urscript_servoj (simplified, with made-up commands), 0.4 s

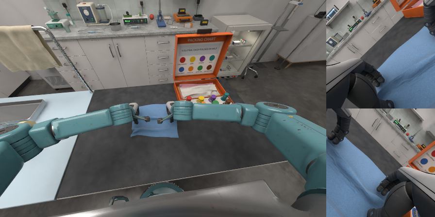R joints 65 33 -83 113 21 -82 81, 487 -96 16, 3 1 -100, 100 1 3, 44, tips 15 17 124, 21 76 126, 4 76 125. L joints 68 31 -86 109 23 -80 83, 504 87 16, 3 -1 -100, -100 0 -3, 44, tips 15 -18 124, 21 -76 125, 4 -77 125. Torso joints 273. Base. Head -8 52. Camera 156 -10 521, 61 -9 -79, -14 -99 0
right: servoj([1.1292, 0.5775, -1.4516, 1.9777, 0.3718, -1.4342, 1.4138])
right: rq_move(139)
right: set_thumb([0.015, 0.017, 0.124])
right: set_index([0.021, 0.076, 0.126])
right: set_middle([0.004, 0.076, 0.125])
left: servoj([1.1920, 0.5360, -1.5034, 1.9065, 0.3968, -1.4038, 1.4448])
left: rq_move(138)
left: set_thumb([0.015, -0.018, 0.124])
left: set_index([0.021, -0.076, 0.125])
left: set_middle([0.004, -0.077, 0.125])
set_torso([0.273])
set_base([0.000, 0.000, 0.0000])
set_head([-0.1387, 0.9072])

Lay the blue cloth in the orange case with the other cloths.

right: servoj([1.1269, 0.5760, -1.4530, 1.9727, 0.3697, -1.4310, 1.4136])
right: rq_move(138)
right: set_thumb([0.015, 0.018, 0.124])
right: set_middle([0.004, 0.077, 0.125])
left: servoj([1.1863, 0.5337, -1.5066, 1.8981, 0.3903, -1.3974, 1.4457])
left: rq_move(157)
left: set_index([0.022, -0.069, 0.126])
left: set_middle([0.004, -0.068, 0.127])
